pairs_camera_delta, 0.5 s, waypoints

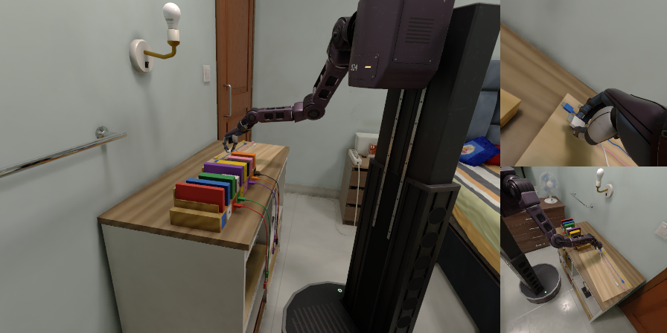R -96 -80 1245, -11 94 33, -91 -23 34, 11, tips 13 29 104, 20 52 105, 5 53 105, -8 35 48, -18 34 43. Base. Camera 1214, 3 -94 -34

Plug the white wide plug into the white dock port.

position x=+28 y=-134 z=+16 rotation rx=+9.8 ry=+3.4 rz=+20.6 grip=-11 thumb thumb_x=+3 thumb_y=+20 thumb_z=-8 index index_x=-2 index_y=-11 index_z=-4 middle middle_x=+0 middle_y=-9 middle_z=-4 ring ring_x=+0 ring_y=+1 ring_z=-1 little little_x=+0 little_y=+0 little_z=+0 | base forward=+0 left=+0 turn_left=+0.0
